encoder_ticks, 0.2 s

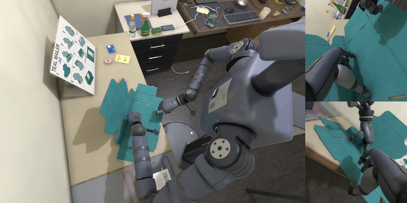R joints 16 41 -85 124 -30 -49 65, 292 -7 847, 25 21 -95, 72 62 33, 27, tips 16 18 107, 16 76 107, 6 44 74, -10 40 66, -22 39 60. L joints 31 47 -69 109 39 -40 -14, 434 113 833, 25 8 -96, -32 95 -1, 74, tips 19 15 122, 18 -105 124, 6 -44 75, -10 -40 66, -21 -39 60. Torso joints 797. Base. Camera 313 380 1747, 6 -44 -90, -92 -38 12
2230,2518,1076,3461,1708,1486,2786,27,16,18,107,16,76,107,6,44,74,-10,40,66,-22,39,60,2400,2581,1262,3289,2494,1597,1889,74,19,15,122,18,-105,124,6,-44,75,-10,-40,66,-21,-39,60,797,0,0,2048

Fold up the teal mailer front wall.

2213,2548,1093,3449,1634,1537,2854,27,16,18,107,16,76,107,6,43,75,-10,40,67,-21,39,60,2428,2536,1248,3240,2515,1583,1866,59,18,5,125,19,-107,123,6,-43,75,-10,-40,66,-21,-39,60,796,0,0,2048
